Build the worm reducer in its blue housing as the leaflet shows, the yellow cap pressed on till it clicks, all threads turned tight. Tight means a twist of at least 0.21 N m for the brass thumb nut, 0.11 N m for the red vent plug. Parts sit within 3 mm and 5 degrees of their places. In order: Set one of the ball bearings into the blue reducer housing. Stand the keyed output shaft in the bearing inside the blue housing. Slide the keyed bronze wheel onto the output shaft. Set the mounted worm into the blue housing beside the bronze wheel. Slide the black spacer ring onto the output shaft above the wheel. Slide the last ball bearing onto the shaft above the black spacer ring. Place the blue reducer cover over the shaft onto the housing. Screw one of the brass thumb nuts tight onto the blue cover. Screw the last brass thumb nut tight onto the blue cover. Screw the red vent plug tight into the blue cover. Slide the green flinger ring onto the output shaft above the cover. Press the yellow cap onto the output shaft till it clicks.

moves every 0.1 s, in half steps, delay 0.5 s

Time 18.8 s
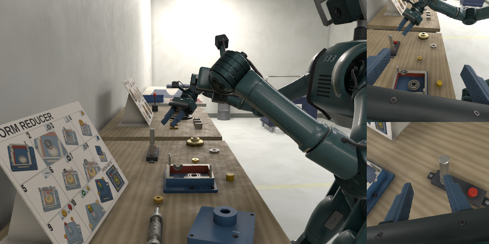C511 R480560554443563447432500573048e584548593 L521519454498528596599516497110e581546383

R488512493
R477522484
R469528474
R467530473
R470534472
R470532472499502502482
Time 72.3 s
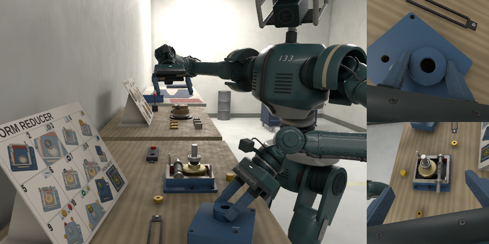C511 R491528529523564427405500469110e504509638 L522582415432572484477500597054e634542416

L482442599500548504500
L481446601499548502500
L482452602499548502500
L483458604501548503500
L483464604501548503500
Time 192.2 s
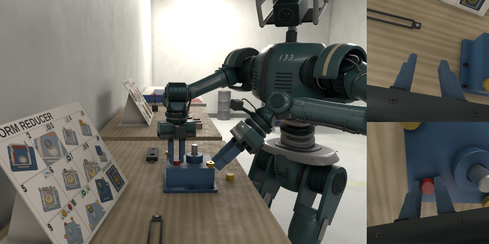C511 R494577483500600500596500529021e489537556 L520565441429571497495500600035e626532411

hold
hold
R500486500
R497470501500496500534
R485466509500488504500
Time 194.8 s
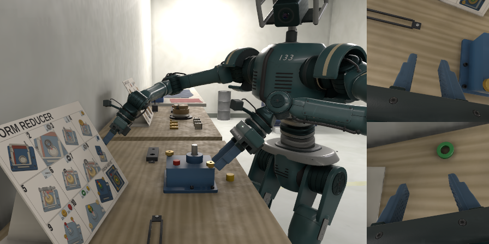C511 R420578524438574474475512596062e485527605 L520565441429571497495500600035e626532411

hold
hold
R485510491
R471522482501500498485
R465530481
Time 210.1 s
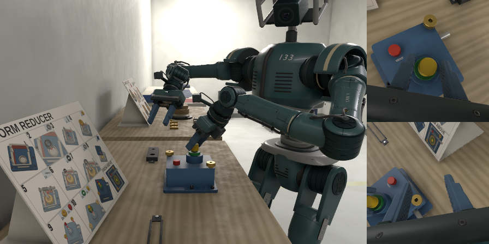C511 R477551508469571437411501545051e489514618 L506568492450578538560500580039e588541422

L520438486500500500540
L518430485500500500536
L517426487
L513440489
L511458493
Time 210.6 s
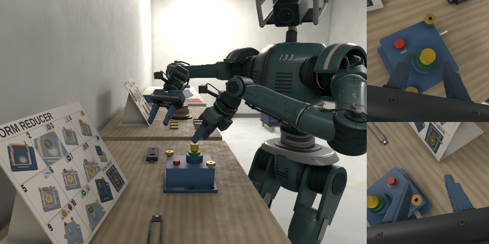C511 R477551508469571437411501545051e489514618 L511559488450578538560499580050e591537418

L508480495
hold
hold
hold
hold
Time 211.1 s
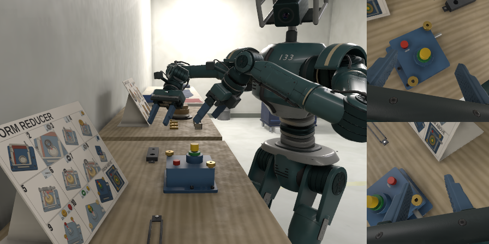C511 R477551508469571437411501545051e489514618 L515543485450578538560499580090e592529415

hold
hold
hold
hold
hold
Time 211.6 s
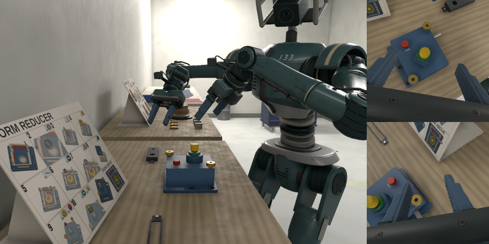C511 R477551508469571437411501545051e489514618 L516541484450578538560499580090e592527414

hold
hold
hold
hold
hold
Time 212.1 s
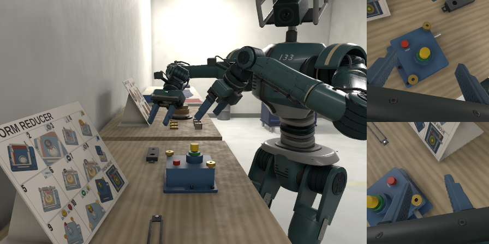C511 R477551508469571437411501545051e489514618 L516541484450578538560499580090e592528414

done
